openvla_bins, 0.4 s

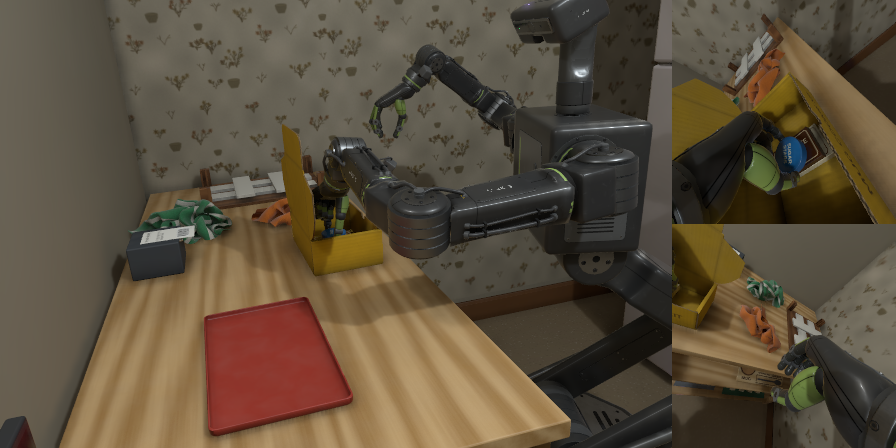R 145 -253 1445, -1 94 33, -100 -4 8, 26, tips 15 26 124, 21 68 126, 4 67 125, -12 68 122, -27 70 109. L -8 18 1174, -6 95 29, 33 29 -90, 32, tips 14 -14 124, 15 -78 125, 6 -45 63, -10 -43 56, -22 -42 51. Base. Camera 456, -8 -94 -33

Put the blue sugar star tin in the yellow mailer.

128 128 128 128 128 128 68 128 128 128 128 128 128 128 128 128 128 128 128 128 128 128 128 128 128 128 128 128 105 127 149 131 126 108 131 128 128 128 128 128 128 128 128 128 128 128 128
